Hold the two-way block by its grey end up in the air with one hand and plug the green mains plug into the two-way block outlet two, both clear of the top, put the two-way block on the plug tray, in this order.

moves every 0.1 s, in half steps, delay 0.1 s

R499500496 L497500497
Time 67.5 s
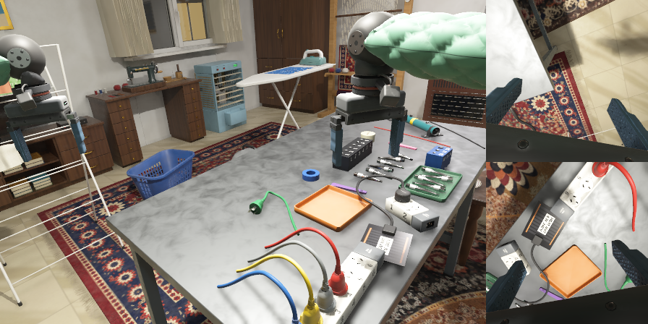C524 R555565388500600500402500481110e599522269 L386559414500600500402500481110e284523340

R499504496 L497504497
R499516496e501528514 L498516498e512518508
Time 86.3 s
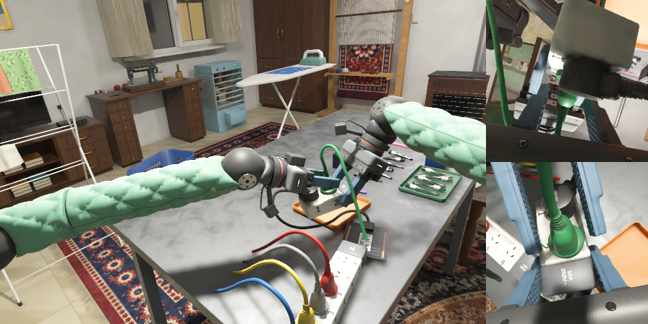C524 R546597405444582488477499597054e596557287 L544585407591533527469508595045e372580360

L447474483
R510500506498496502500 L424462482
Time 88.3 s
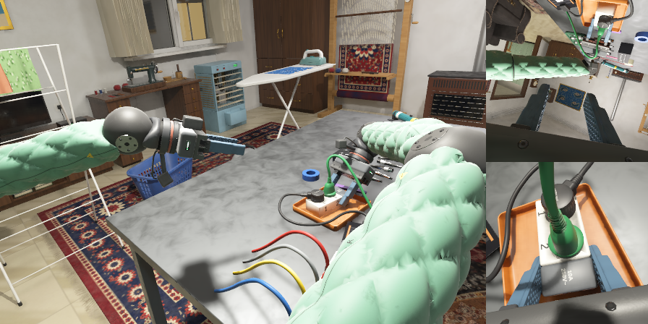C524 R554620440439571463448500585054e565549339 L493557399590533527469508595045e323566358

hold
R497498497
L497500497
L499500496
hold
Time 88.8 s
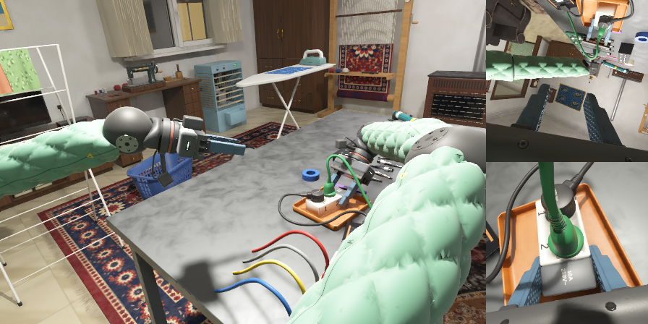C524 R554620440439571463448500585054e565549338 L494557399590533527469508595045e323566358

hold
hold
R499500496502500498513
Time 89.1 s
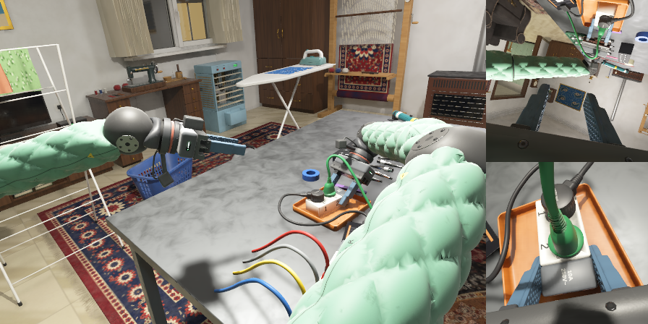C524 R554620440439571463448499585054e565549338 L494557399590533527469508595045e323566358

hold
hold
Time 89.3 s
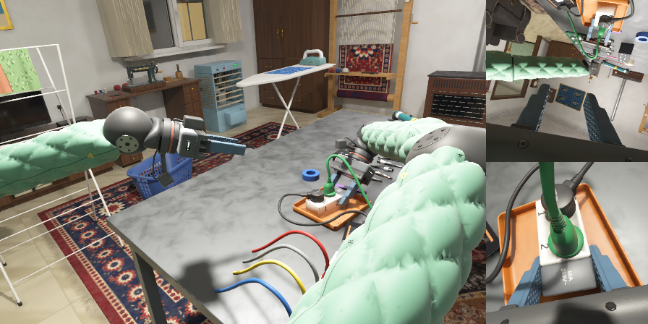C524 R554620440440571464448500585068e565549338 L494557399590533527469508595045e323566358

R500500498500500500500 L500500498
R502492500
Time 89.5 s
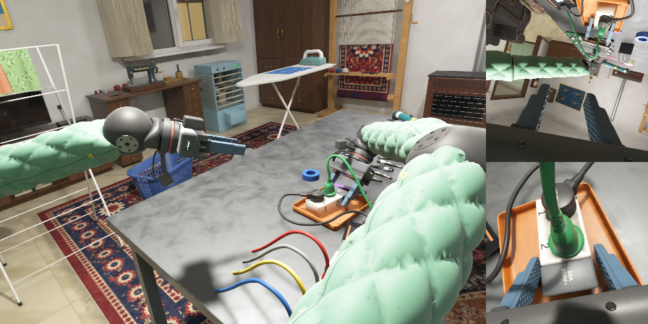C524 R554620440440571464448500585067e565549338 L494557399590533527469508595045e323566358

R513472505502500498500
R525452511503500495500
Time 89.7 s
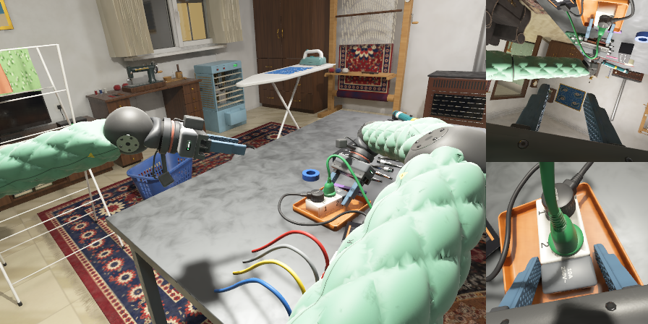C524 R556618441440571464448500585067e565548339 L494557399590533527469508595045e323566358

R533436517505500493500
R535428519506500490500
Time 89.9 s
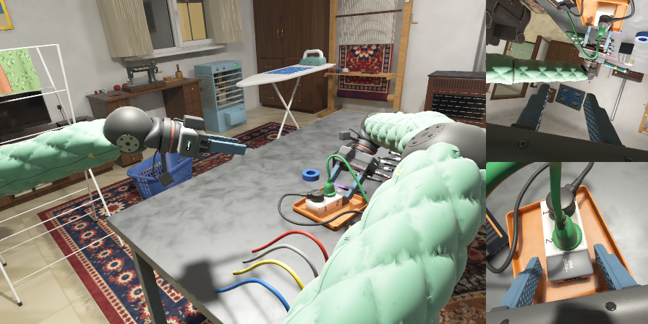C524 R560611443442573465448499585067e563547340 L494557399590533527469508595045e323566358

R535426517506500488500
R532428515506500488500
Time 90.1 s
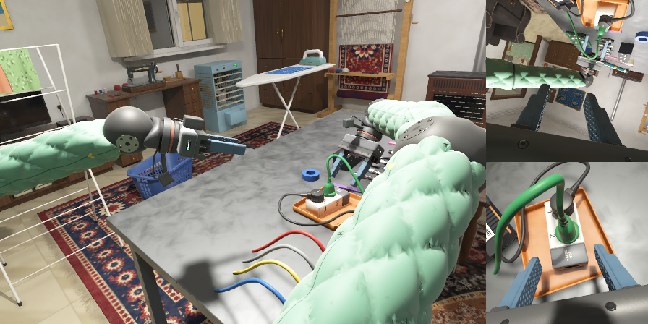C524 R564603446445577467448500586067e560545341 L494557399590533527469508595045e323566358

R527434512506500490500
R520448508505500493500
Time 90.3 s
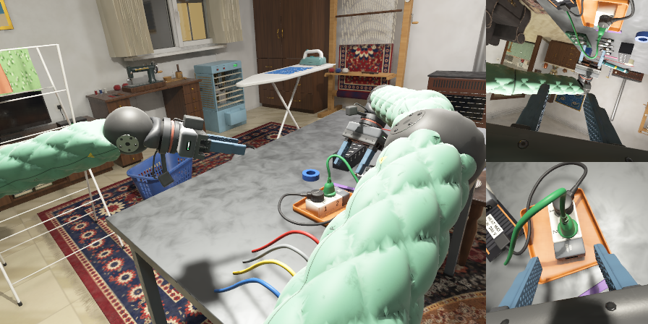C524 R567596448448579469448499586067e558543343 L494557399590533527469508595045e323566358

R509472502
hold
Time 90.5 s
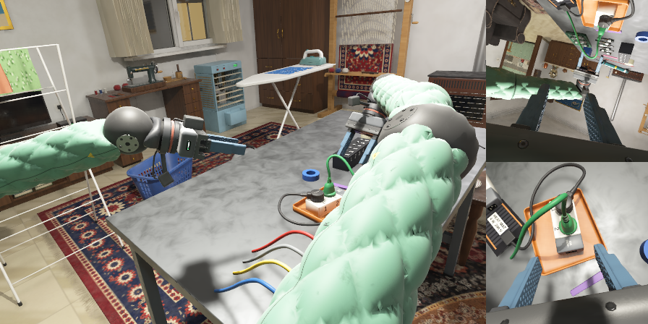C524 R568592449449580469448499585067e556542344 L494557399590533527469508595045e323566358

hold
hold
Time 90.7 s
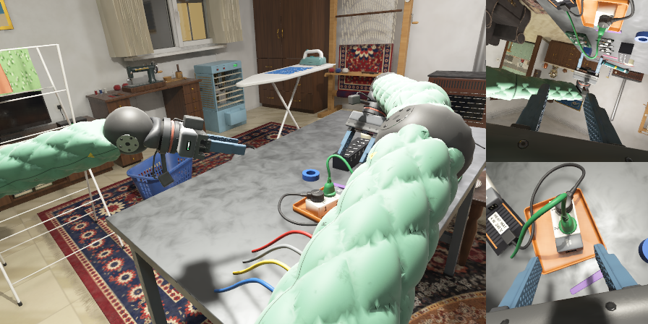C524 R568593449449580469448500585067e556542344 L494557399590533527469508595045e323566358

hold
hold
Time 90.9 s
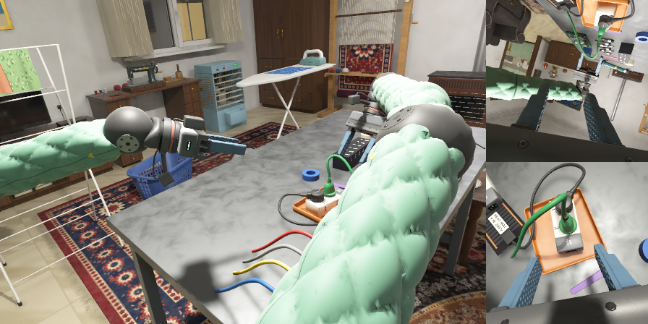C524 R568592449449580469448500585067e556542344 L494557399590533527469508595045e323566358

hold
hold
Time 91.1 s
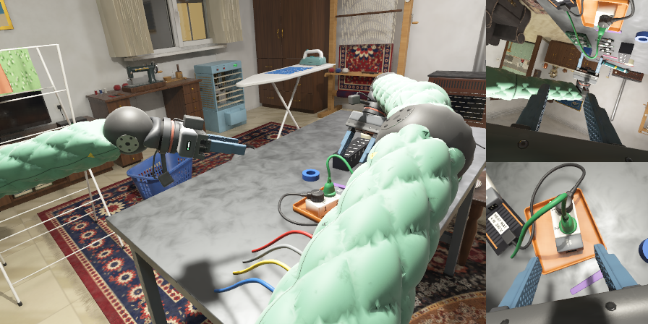C524 R568593449449580469448500585067e556542344 L494557399590533527469508595045e323566358

hold
hold
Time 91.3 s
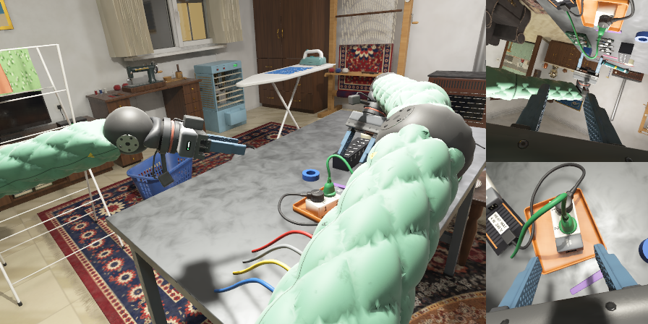C524 R568593449449580469448500585067e556542344 L494557399590533527469508595045e323566358

hold
hold
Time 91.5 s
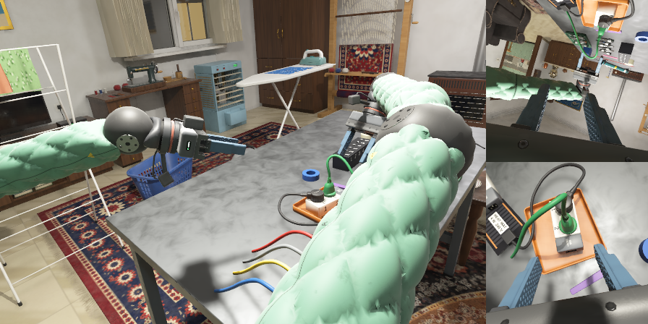C524 R568593449449580469448500585067e556542344 L494557399590533527469508595045e323566358

done
